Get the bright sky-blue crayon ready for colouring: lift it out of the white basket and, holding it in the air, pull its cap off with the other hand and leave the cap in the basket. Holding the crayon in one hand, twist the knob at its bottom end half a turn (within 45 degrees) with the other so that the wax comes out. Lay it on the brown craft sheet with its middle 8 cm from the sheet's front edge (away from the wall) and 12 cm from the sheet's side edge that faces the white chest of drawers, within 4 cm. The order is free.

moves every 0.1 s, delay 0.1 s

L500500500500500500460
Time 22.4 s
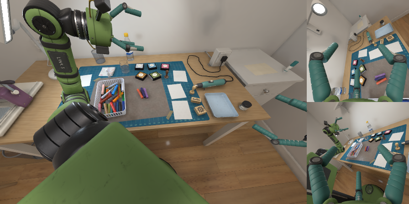C553 R573551284432507573573503568102e594607210 L489535345590529534527524407102e418585319

L497503501499500501460
L492508503497500503460
L484516507495499506460
L476524511493498509472
L470531514490498511500
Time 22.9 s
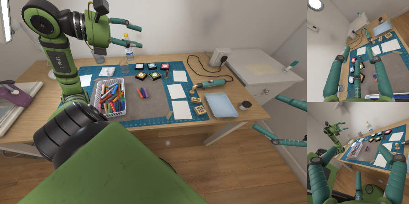C553 R573551284432507573573503568102e594607210 L484540347587536533527521406029e417586318

L465536515489498513500e487501486
L462539516488498515500e477495480
L460540516487497516500e470488475
L459540517487497516500e469483474
L458541517487497516500e470479475
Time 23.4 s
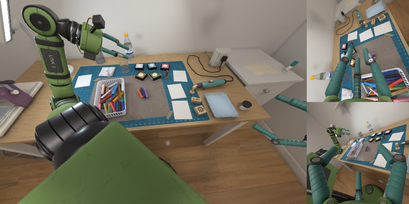C553 R573551284432507573573503568102e594607210 L468557354576559527527509404030e408584309

L458541517487498516500e472476477
L458541517487497516500e478476483
L459541517487497516500e482475487
L459541517487497516500e488479494
L460542516487497516500
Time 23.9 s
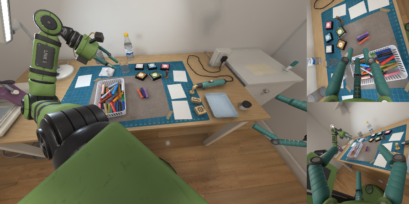C553 R573551284432507573573503568102e594607210 L447577363557581513530495405030e398574302

L461543516487497516500
L462545516487497516500
L464546515488498516500
L471546513490498513500
L480543510493498510500
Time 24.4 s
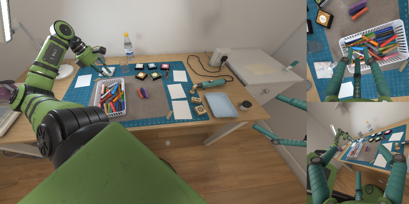C553 R573551284432507573573503568102e594607210 L433595369538592499535485407030e398568305

L489536506496499506500
L497526502
L501516500
L503508500
L502504500
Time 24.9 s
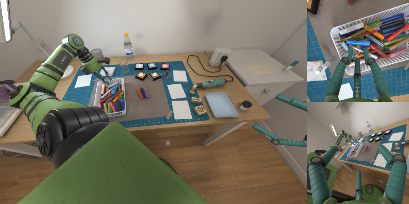C553 R573551284432507573573503568102e594607211 L430606370533594496536483408030e398568305

hold
hold
hold
L502504498
L505510496
L509518493500501500500
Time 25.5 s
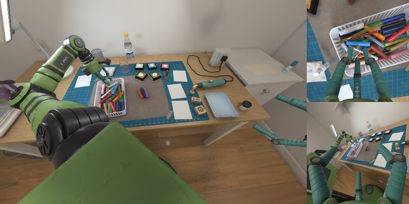C553 R573551284432507573573503568102e594607211 L431608370533594496536484408030e398569305

L511523492500502500500e498503494
L511525493
L510523495
L508519499
L506514501
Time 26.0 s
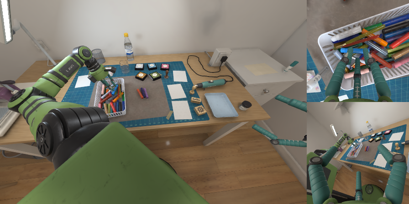C553 R573552284432507573573503568102e594607210 L436618367533594496535483408030e398571302

L504509504
L503507504
L502504504
hold
L500501502
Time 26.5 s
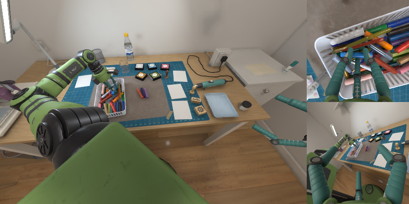C553 R573552284432507573573503568102e594607210 L437621368533594496535483408030e398571304

hold
hold
L500500500
hold
L500500500500501500470
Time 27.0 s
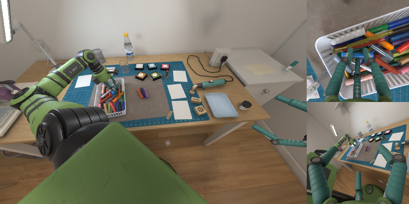C553 R573552284432507573573503568102e594607210 L437621369533594496535484408030e398570304

hold
L500500500
hold
hold
L499497500
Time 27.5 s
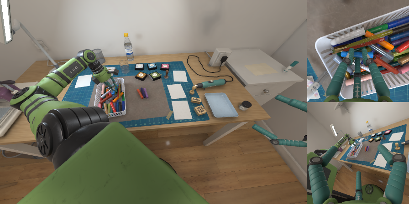C553 R573552284432507573573503568102e594607210 L437621369533594495534484407023e398570304

L498494500
L496488500
L495483500
L495474500503504500500
L498468499507509499500
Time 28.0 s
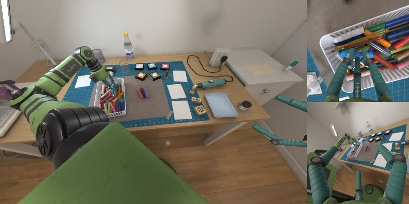C553 R573552284432507573573503568102e594607210 L435615369533594496533484407023e398570304

L505468497511513498500
R499500500500500500460 L512474494513516497500
R497502503499500500460 L519481493514517497500
R492504506498500499460 L522487492514518497500
R487507511496501498460 L525491492514518497500
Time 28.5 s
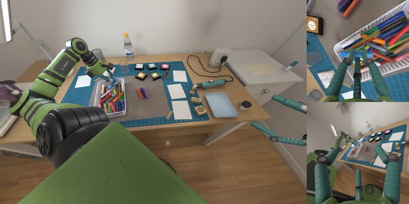C553 R572552285432508573573504568067e593607211 L441604366537593506510503401023e397573300

R481509515495501498464 L526494492515518497500
R477511519493502498500 L527496492515518497500
R475512521493502498500 L527497491515518497500
R473513522492502497500 L527497491514518497500
R472514523492502497500 L526496492514518497500
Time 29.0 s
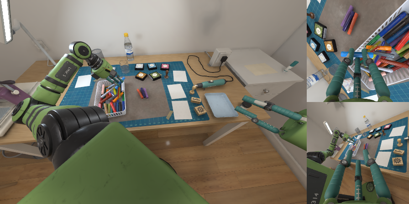C553 R562557293434518573575508566032e593606215 L453602363543589516483526405023e398578296

R472514523492502497500e497497522 L526496492514518497500e500507493
R472514523491502497500e495497524 L526497491515518497500
R472514523491502497500 L527497491515518497500
R471514523491502497500 L527496491515518497500
R472515523492502497500 L527496491514518497500
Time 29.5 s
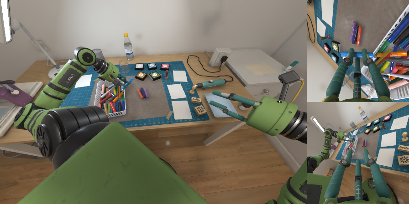C553 R549563304437530571577513563032e592604225 L465600359552582522460547421023e398581293

R472514524492502497500 L527496490514518497500
R472515524492502497500 L527496491514518496500
R471514523492502497500 L527496491515518496500
R472514523491502497500 L527497491515518497500
R472514523491502497500 L527497490515518497500
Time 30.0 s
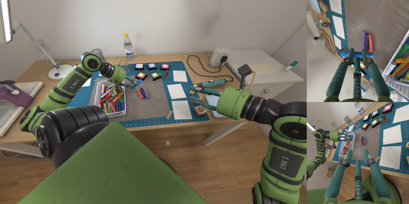C553 R535570316441543568579517558032e587602237 L478599354563574524442566451023e400585292

R472514523492502497500e483493527 L527496490514518497500
R472515523492501497500e481494526 L526496491514518497500
R472515523492501497500 L526496491514518497500
R473515523492502497500 L527496490515518497500
R474517523493502497500 L527496490515518497500
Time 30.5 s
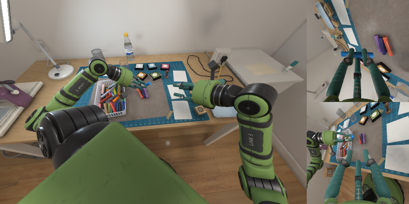C553 R524576325444553563581521555032e580598249 L489597350572566521436575481023e401587294

R475518522494502498500 L526496490514517497500
R478517520496501499500 L523496491513515497500
R482515518 L519497492511513497500
R488511513 L514498494508510498500
R493508508 L509499496505507499500e500496505
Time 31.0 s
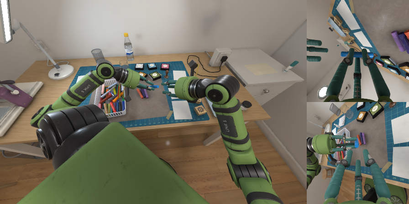C553 R514584334446558561582522552032e573596254 L499596346579560516438578510023e403588297

R497504504 L505499498
R498502502 L503500499501502500500
R498501501500500500500
hold
R500500500
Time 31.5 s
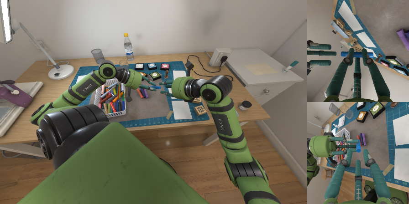C553 R513585335446558561582522552032e572597255 L500596346579559514439578514023e403586298

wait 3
R499502502
R497504504
R494508507
R493510509
R492511509501501500500
R493509508
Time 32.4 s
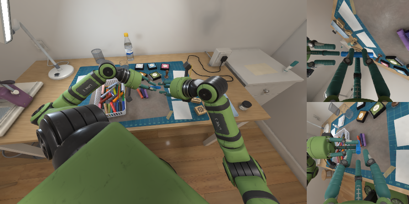C553 R511588338446558561583522552032e570597255 L500596346579559514439578514023e403586298

R494507506
R496504505
hold
R499501502
hold
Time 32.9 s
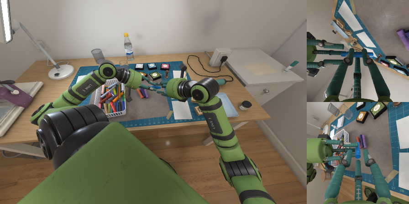C553 R509590340446558562583522552032e569597255 L500596346579559514439578514023e403586298

R500500500500500500468
hold
hold
hold
R500500500
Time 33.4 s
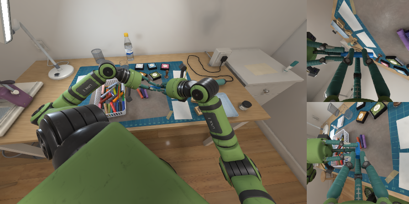C553 R509590340446558562583522552013e569597255 L500596346579559514439578514023e403587298

hold
R500500500503497497500
R500500500508491491500
R500500500516482482500e511493501
R500500500524474473500
R500500500530468466500 L500500500501500500500
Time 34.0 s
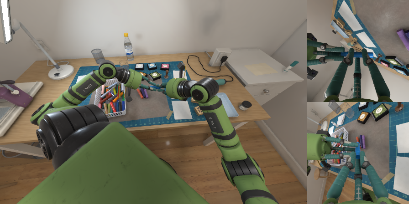C553 R509590340446557561577503564013e572595256 L500596346579559514439578514023e403586298

R500500500532466464500
R500500500533465463500
R500500500532465463500
R500500500533465462500
R500500500533466462500
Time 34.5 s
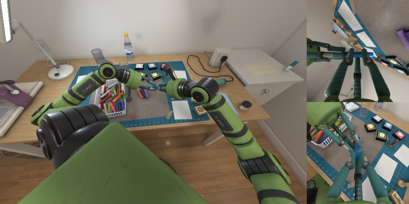C553 R509590340446557562519437575013e583585257 L500596346579559514439578514023e403587298

R500500500533466462500
R500500500533466462500e513477503
R500500500533465462500
R500500500533465462500
R500500500532465463500
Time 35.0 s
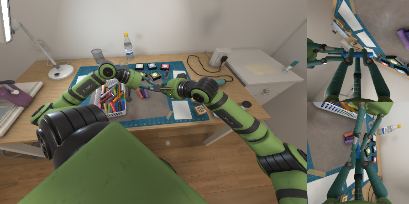C553 R509590340446557562445420525013e589575258 L500596346579559514439578514023e403587298

R500500500532466463500
R500500500530468465500
R500500500527471469500
R500500500521478475500
R500500500514485483500
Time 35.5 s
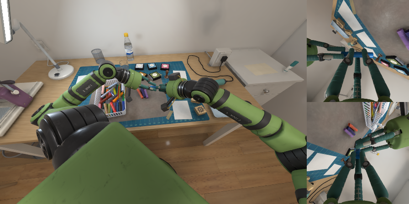C553 R509590340445557561416463460013e592564259 L500596346579559514439578514023e403587298

R500500500508492490500
hold
R500500500501499499500
hold
hold
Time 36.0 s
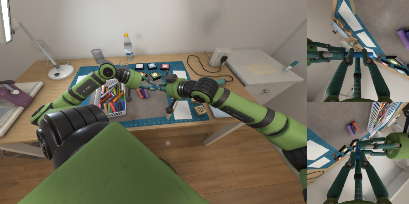C553 R509590340446557562418478448013e593562259 L500596346579559514439578514023e403587298

hold
R500500500500500500519
hold
hold
hold
R501499499
